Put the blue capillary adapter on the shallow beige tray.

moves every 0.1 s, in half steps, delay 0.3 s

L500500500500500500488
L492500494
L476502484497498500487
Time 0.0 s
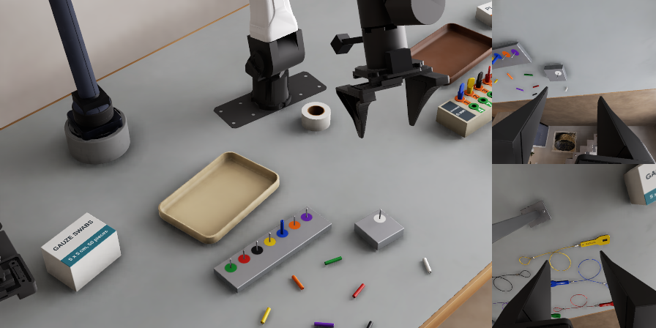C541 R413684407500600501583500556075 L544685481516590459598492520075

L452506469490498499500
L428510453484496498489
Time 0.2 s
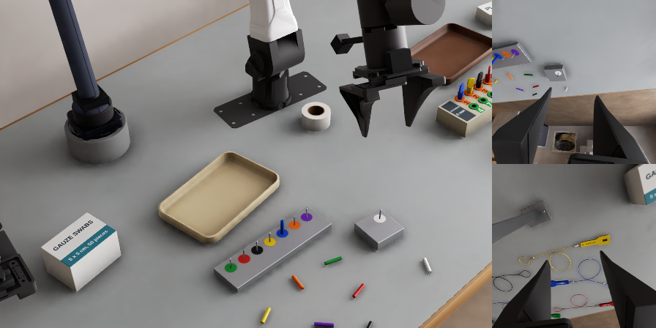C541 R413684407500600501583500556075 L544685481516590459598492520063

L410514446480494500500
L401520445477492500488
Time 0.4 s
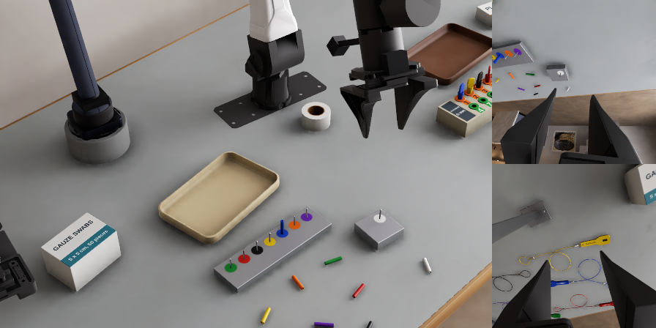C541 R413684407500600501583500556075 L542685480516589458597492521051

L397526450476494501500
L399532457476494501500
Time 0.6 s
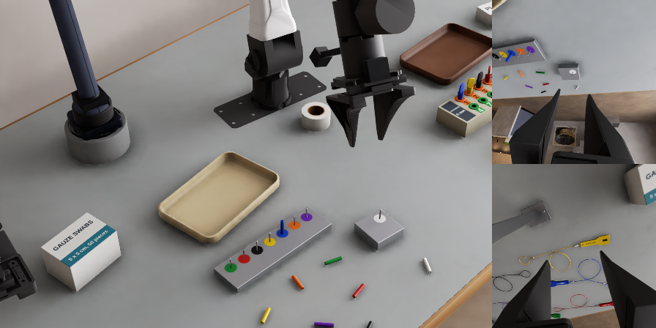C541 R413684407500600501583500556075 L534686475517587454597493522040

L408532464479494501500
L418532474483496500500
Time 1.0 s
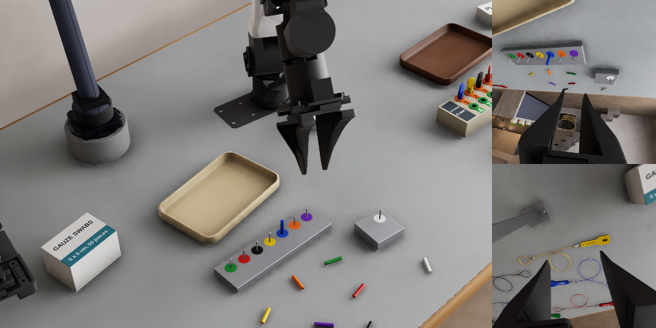C541 R413684407500600501583500556075 L516691465518579442596498527028

L473514496
hold
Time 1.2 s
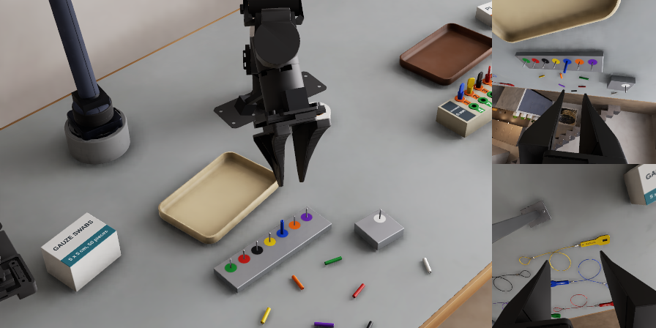C541 R413684407500600501583500556075 L509693463519576438596499528028

hold
hold
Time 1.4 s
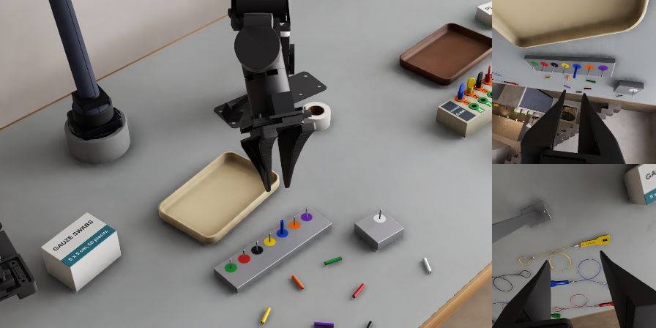C541 R413684407500600501583500556075 L505694462519574436596500528025

hold
hold
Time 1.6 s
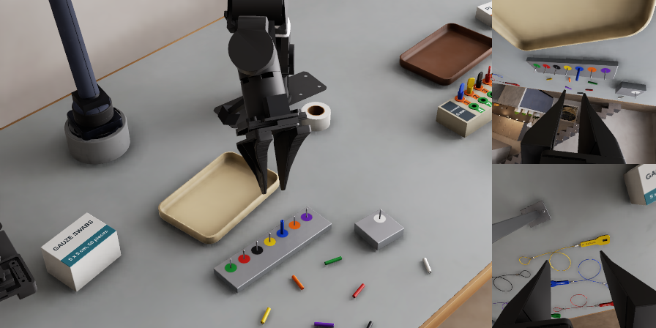C541 R413684407500600501583500556075 L504695462519574436596500528025

L503516492501498499500
L509530483501498496496
L509542475503500494500
L513546473501500493496
L514540475501500493500
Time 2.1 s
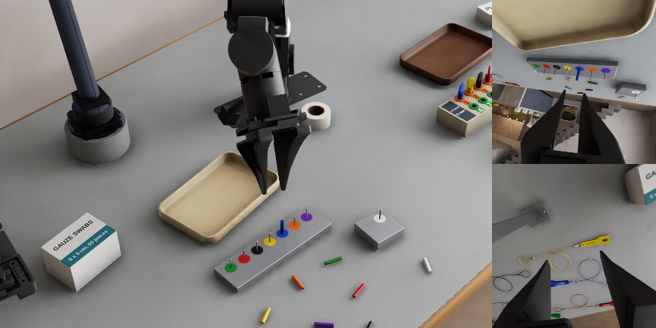C541 R413684407500600501583500556075 L504695461520574436596500529025

L513532482
L510524487501500496500
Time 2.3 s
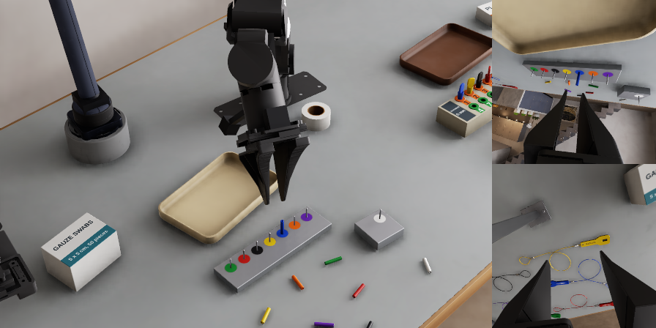C541 R413684407500600501583500556075 L505699459521574436596498529021

L507522490
hold
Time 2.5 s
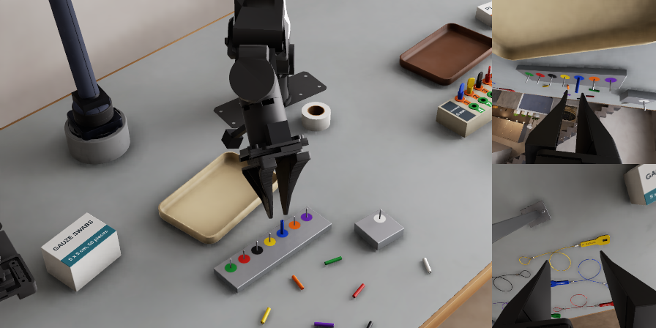C541 R413684407500600501583500556075 L506703456522574436596496529020

hold
L504504501
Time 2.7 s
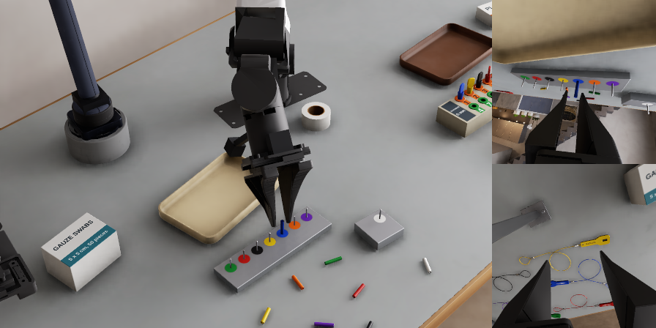C541 R413684407500600501583500556075 L507705455523574437596495529020

hold
L504504501501500499497
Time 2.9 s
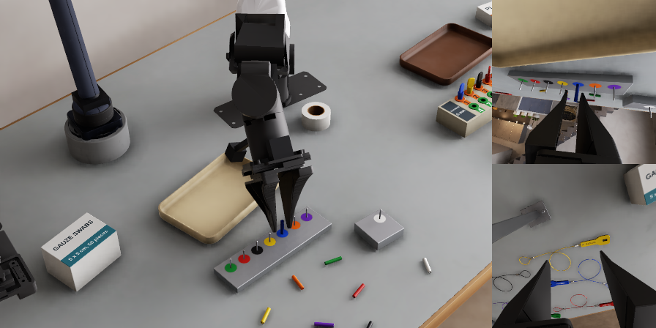C541 R413684407500600501583500556075 L507706454523574437596494529020

hold
L504504501501500499497
hold
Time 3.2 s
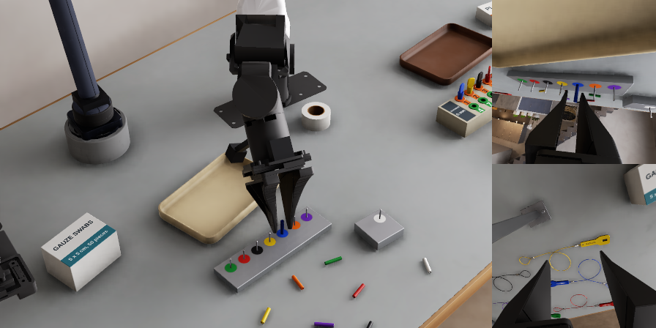C541 R413684407500600501583500556075 L507706454523574437596494529020

L501502501501500499497
hold
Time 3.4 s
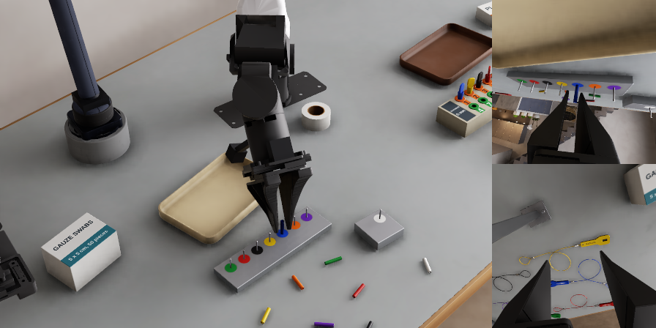C541 R413684407500600501583500556075 L507706454523574437596494528014

L504504501501498499497
hold
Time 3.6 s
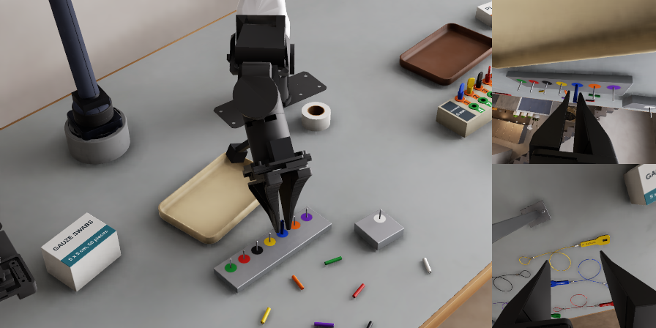C541 R413684407500600501583500556075 L507706454523574437596494528011

L503502500500500500497
L503500500500500500500
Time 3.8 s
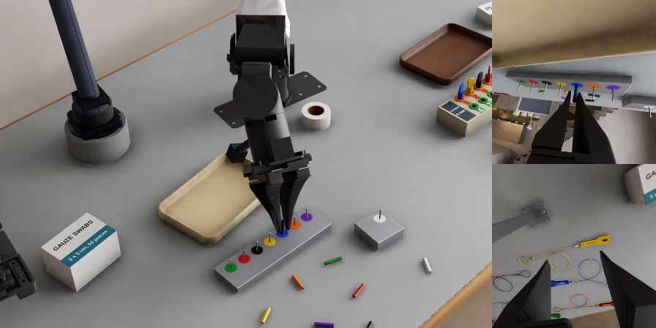C541 R413684407500600501583500556075 L507706454524574437596494528005

L500500500
L499490501
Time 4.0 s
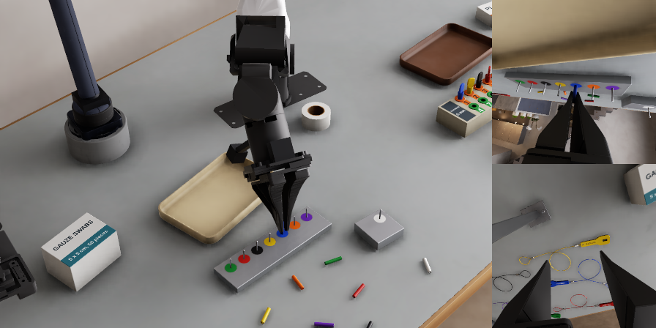C541 R413684407500600501583500556075 L508707454524574437596493529004

L499476501
L501462501500500500506
L504456501
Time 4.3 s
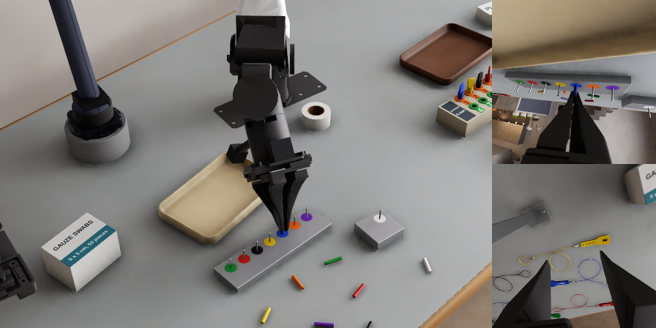C541 R413684407500600501583500556075 L507707454524574437596493529004

L500458500
L500464500
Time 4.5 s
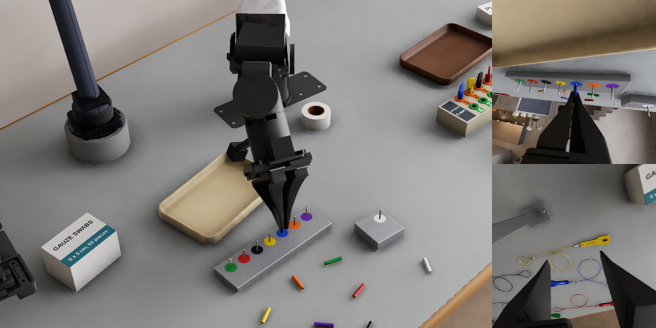C541 R413684407500600501583500556075 L507705454524574437596493528004

L500476500
hold
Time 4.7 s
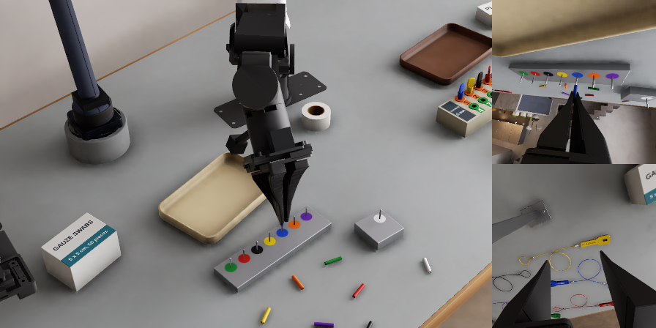C541 R413684407500600501583500556075 L508701454524574437596493529004

hold
hold
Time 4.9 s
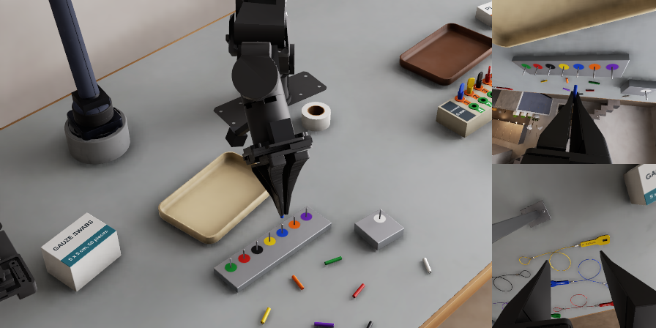C541 R413684407500600501583500556075 L508698455524574437596493529004

L500494497499500501506
hold
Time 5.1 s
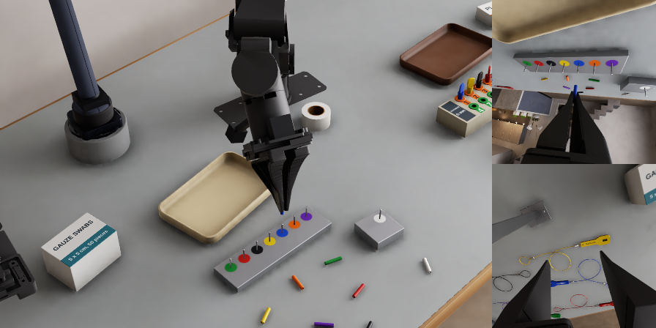C541 R413684407500600501583500556075 L508697455524574437596494528004

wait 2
L489486508500504500500
L474478520500512500500
L454474534497524500500
L436480546497534500500
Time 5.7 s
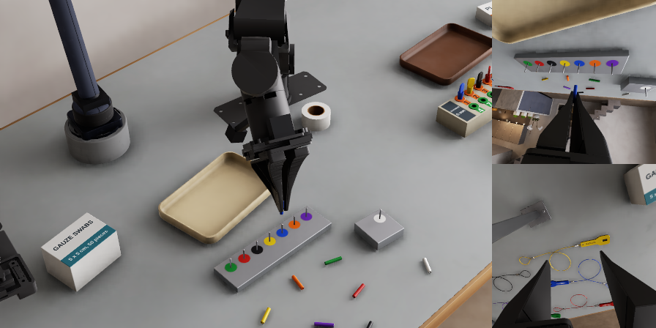C541 R413684407500600501583500556075 L507697455523574437596493528004

L429492556500538500500
L427504560503540500500
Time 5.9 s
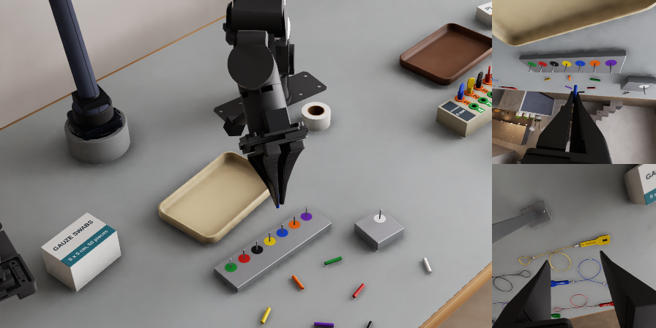C541 R413684407500600501583500556075 L505695457521574437597493524004

L433518557504540499500
L439532555501542499500
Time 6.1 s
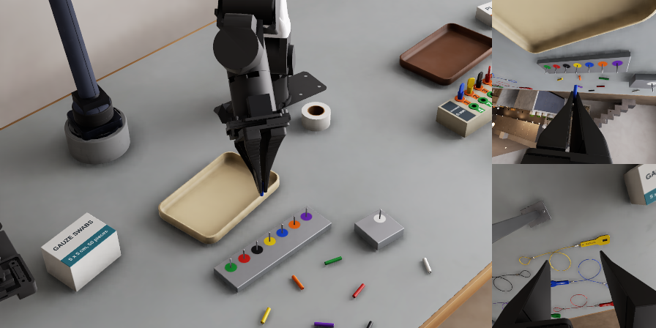C541 R413684407500600501583500556075 L498693461513573433599494513004

L450550543501538499500
L462560532501534499500
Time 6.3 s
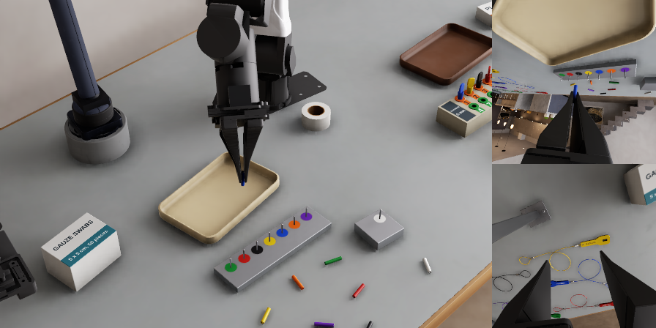C541 R413684407500600501583500556075 L492693466504573432600494500004

L477554520501524499500
L487542510500518500500
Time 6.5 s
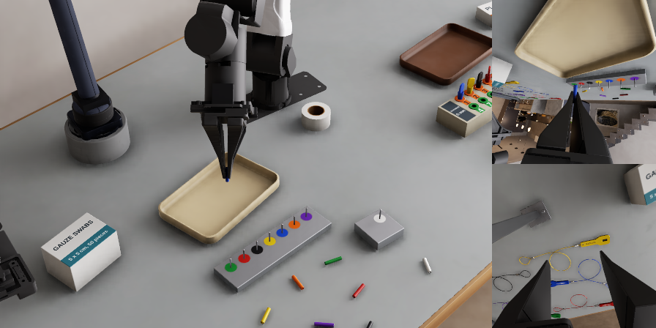C541 R413684407500600501583500556075 L486696471496574433599494487004

L494532506500512500500
L493526504500510500500
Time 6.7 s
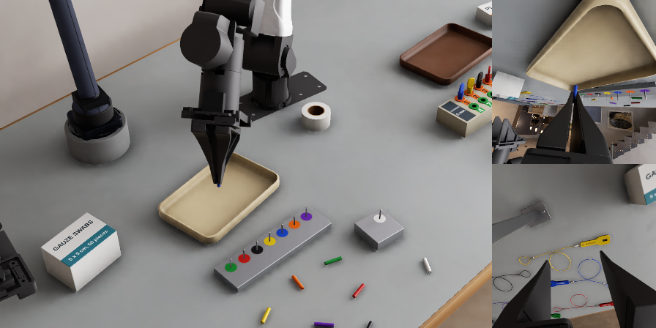C541 R413684407500600501583500556075 L483702473489574434597493477004

L499518504
L501510501500502500500
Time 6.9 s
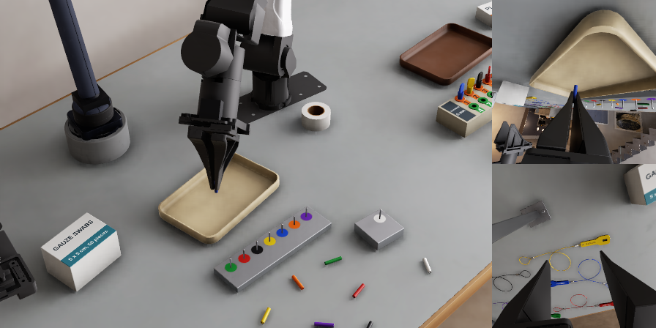C541 R413684407500600501583500556075 L482705474486574434596493473004

hold
hold
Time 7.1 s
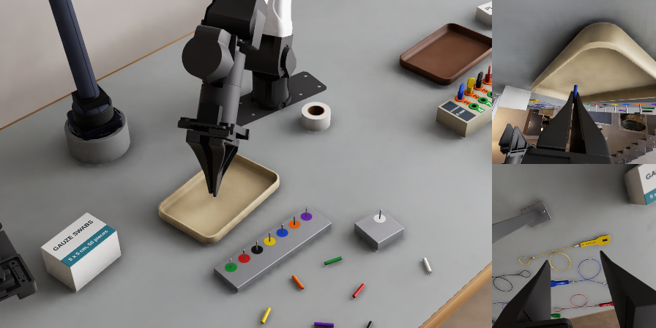C541 R413684407500600501583500556075 L482707474484574435595494470004

hold
L500502503500500500524
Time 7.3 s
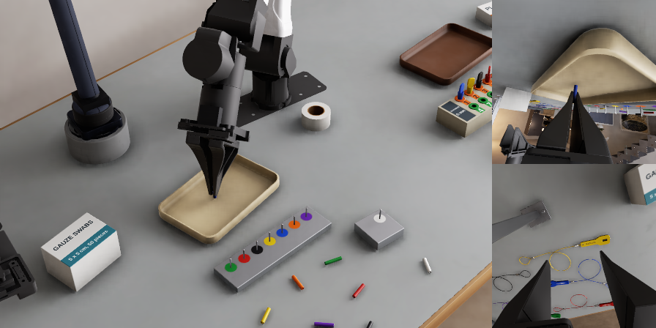C541 R413684407500600501583500556075 L482708474484574435595494469004

hold
hold
hold
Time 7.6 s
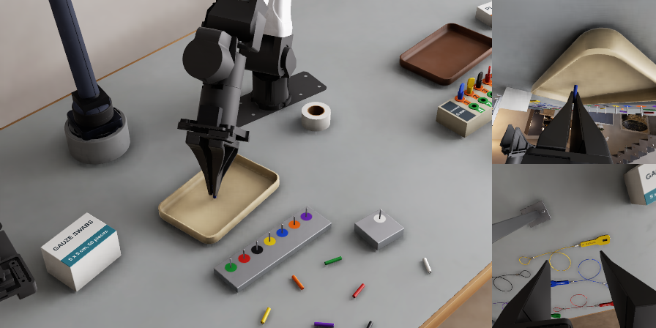C541 R413684407500600501583500556075 L482708474484574435595494470004

L501500501
L503488509
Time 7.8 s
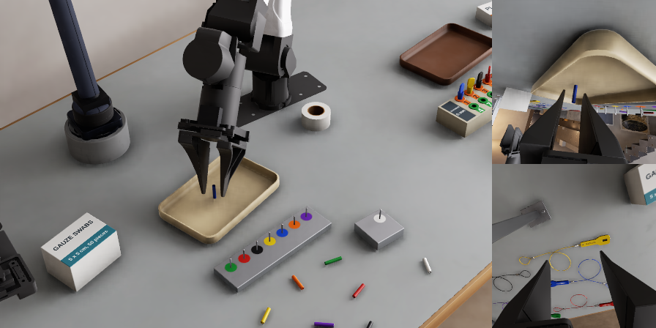C541 R413684407500600501583500556075 L481708474484574435595494469028

L504472518
L508444526
L508422528500500500500
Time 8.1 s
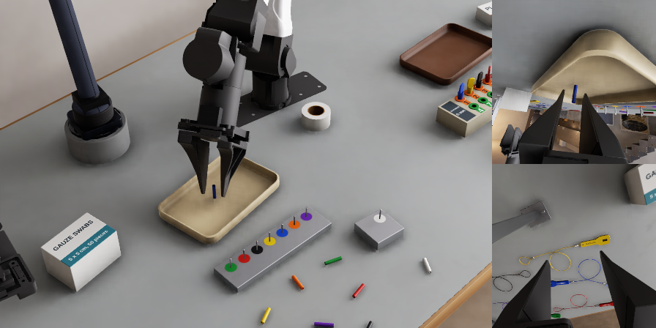C541 R413684407500600501583500556075 L482708474484574434595494470028

L505416528
L507426527
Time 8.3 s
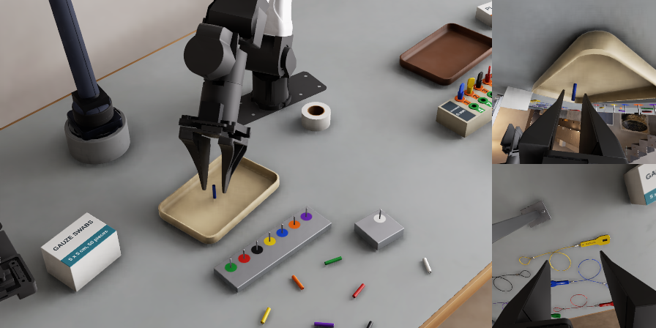C541 R413684407500600501583500556075 L482706476484574435595494469028

L506446520
L504462513
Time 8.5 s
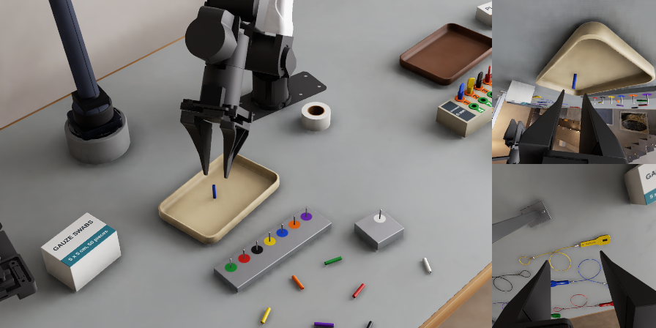C541 R413684407500600501583500556075 L483697479484574435595493469028

L501478507
hold
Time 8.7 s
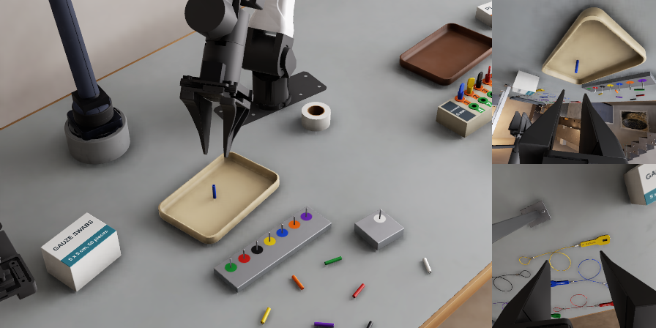C541 R413684407500600501583500556075 L483692481484574435595494469028

hold
hold
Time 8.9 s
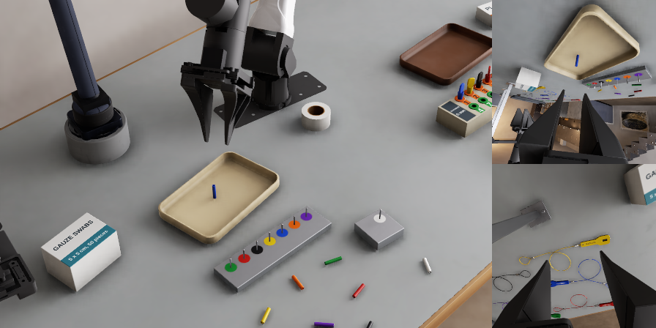C541 R413684407500600501583500556075 L484689482484574435595493469028

hold
hold
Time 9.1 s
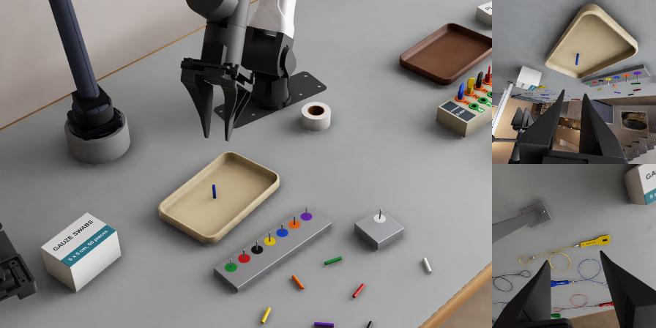C541 R413684407500600501583500556075 L484688483484574435595494469028

hold
hold
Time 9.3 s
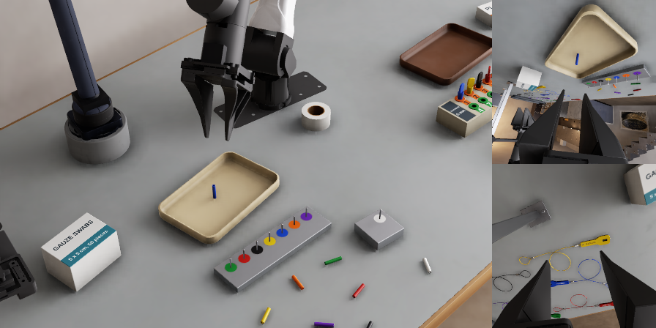C541 R413684407500600501583500556075 L484688483484574435595494469028

hold
hold
